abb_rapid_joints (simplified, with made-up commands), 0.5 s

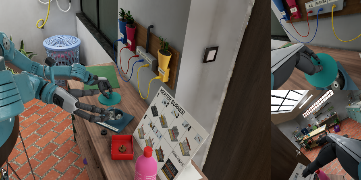R joints 124 20 -115 132 -141 112 30, 508 -108 449, 92 30 -25, 31 -95 -3, 96, tips 15 -12 123, 21 106 124, 4 106 125. L joints 11 41 -12 113 5 -77 99, 510 388 143, 45 -21 -87, -42 -91 0, 8, tips 17 -30 124, 21 -61 126, 7 -44 63. Torso joints 327. Base. Camera 559 -697 877, 7 84 -54, 100 -6 5
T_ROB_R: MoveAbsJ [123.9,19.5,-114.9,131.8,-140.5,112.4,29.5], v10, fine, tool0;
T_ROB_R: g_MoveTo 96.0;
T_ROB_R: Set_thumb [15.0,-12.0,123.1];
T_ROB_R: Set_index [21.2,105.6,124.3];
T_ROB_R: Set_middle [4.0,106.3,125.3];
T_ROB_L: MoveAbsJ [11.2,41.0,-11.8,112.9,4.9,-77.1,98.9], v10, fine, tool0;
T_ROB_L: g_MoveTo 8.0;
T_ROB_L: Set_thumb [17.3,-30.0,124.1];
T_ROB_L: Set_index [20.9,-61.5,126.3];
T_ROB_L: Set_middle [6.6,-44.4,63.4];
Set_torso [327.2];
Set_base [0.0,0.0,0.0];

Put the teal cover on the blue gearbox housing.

T_ROB_R: MoveAbsJ [123.9,19.6,-114.9,131.9,-140.6,112.3,29.5], v10, fine, tool0;
T_ROB_L: MoveAbsJ [17.9,34.4,-18.9,106.5,-0.4,-76.9,99.7], v150, fine, tool0;
T_ROB_L: g_MoveTo 0.0;
T_ROB_L: Set_thumb [21.9,-52.2,116.0];
T_ROB_L: Set_index [19.7,-37.2,116.1];
T_ROB_L: Set_middle [6.6,-44.4,63.3];
